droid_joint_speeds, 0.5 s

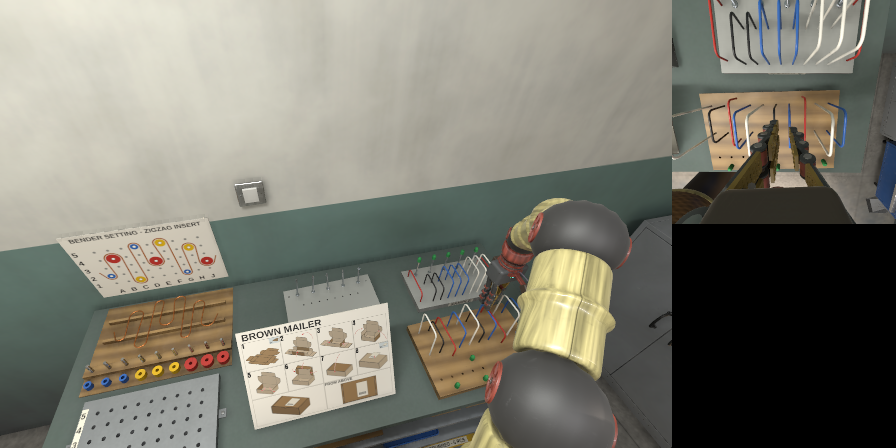R joints 44 33 30 74 0 44 -45, 506 -456 1037, 0 1 -100, 1 -100 -1, 16. Torso joints 399. Base. Camera 58 163 1898, 72 -19 -67, -25 -97 0

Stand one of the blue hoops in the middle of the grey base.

[0.04, 0.05, 0.02, -0.02, 0.00, -0.06, -0.04, 0.88, 0.000, 0.000, 0.000, 0.000]
